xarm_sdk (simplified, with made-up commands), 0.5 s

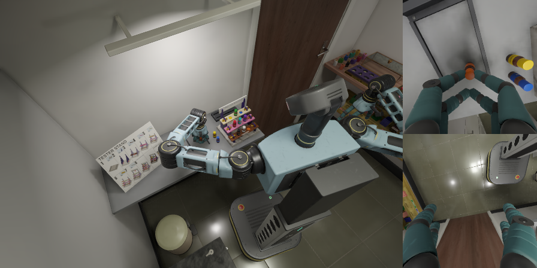R 193 -452 215, 0 0 -100, 2 100 0, 112, tips 19 -66 131, 19 66 131, -19 66 131, -19 -66 131. L 444 298 50, 0 1 -100, -14 -99 -1, 10, tips 19 13 130, 19 -14 130, -19 -6 127, -19 6 128. Base. Camera -241 421 1061, 58 -11 -81, -29 -95 -8
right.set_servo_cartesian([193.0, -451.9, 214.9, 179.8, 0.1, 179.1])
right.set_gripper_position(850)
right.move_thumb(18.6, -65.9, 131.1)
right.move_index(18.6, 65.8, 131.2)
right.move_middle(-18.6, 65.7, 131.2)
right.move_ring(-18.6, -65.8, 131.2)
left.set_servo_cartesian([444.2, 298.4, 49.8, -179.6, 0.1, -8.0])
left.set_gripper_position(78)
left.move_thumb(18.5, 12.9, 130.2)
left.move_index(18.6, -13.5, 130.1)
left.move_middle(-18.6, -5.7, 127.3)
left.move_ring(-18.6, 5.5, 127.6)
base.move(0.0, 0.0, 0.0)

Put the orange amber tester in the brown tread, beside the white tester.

right.move_thumb(18.6, -65.8, 131.2)
right.move_index(18.6, 65.7, 131.2)
right.move_ring(-18.6, -65.7, 131.2)
left.set_servo_cartesian([442.1, 265.6, 105.5, -179.6, 0.1, -8.2])
left.set_gripper_position(0)
left.move_thumb(18.5, 7.6, 128.9)
left.move_index(18.6, -5.0, 127.1)
left.move_middle(-18.6, -5.2, 127.9)
left.move_ring(-18.6, 5.1, 127.2)
